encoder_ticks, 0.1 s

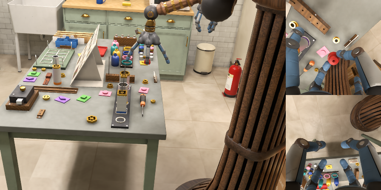R joints 66 81 -87 116 83 -97 -41, 603 -347 307, 0 0 -100, 0 100 0, 69, tips 0 -45 179, 44 0 179, 0 44 179, -44 0 179. L joints -61 92 114 105 -85 -66 94, 636 91 164, 1 0 -100, 75 -67 1, 31, tips 0 26 178, 117 0 177, -1 -25 178, -122 0 175. Torso joints 521. Base. Camera -679 1238 872, 67 -57 -48, -62 -78 6
2797,2965,1061,3365,2990,945,1584,69,0,-45,179,44,0,179,0,44,179,-44,0,179,1350,3098,3347,3239,1080,1300,3119,31,0,26,178,117,0,177,-1,-25,178,-122,0,175,521,0,0,2048

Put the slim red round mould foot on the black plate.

2797,2966,1062,3366,2990,944,1585,69,0,-44,179,44,0,179,0,45,179,-45,0,179,1353,3117,3329,3319,1082,1280,3101,17,0,13,172,117,0,176,1,-8,169,-122,0,175,521,0,0,2048
